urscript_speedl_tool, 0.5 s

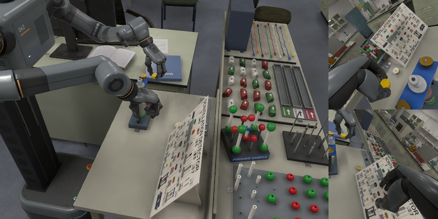R -55 637 703, 0 100 0, 87 0 49, 31, tips 17 23 124, 26 70 125, 6 70 124, -13 40 66. L -30 718 1069, 1 100 0, -80 0 60, 21, tips 17 -25 124, 25 -63 125, 6 -62 124, -14 -43 56. Base. Camera 958, 1 66 75, 100 -2 0

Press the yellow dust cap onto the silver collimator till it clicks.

speedl(in_tool([0.000, 0.000, 0.000, 0.00, 0.00, 0.00]), a=5) # right
rq_move(174) # right
set_thumb([0.000, 0.000, 0.000]) # right
set_index([0.000, 0.000, 0.000]) # right
set_middle([0.000, 0.000, 0.000]) # right
set_ring([0.000, 0.000, 0.000]) # right
speedl(in_tool([0.124, 0.060, -0.038, 0.02, 0.00, -0.09]), a=5) # left
rq_move(237) # left
set_thumb([0.000, 0.000, 0.000]) # left
set_index([0.000, 0.000, 0.000]) # left
set_middle([0.000, 0.000, 0.000]) # left
set_ring([0.000, 0.000, 0.000]) # left
set_base([0.000, 0.000, 0.000])
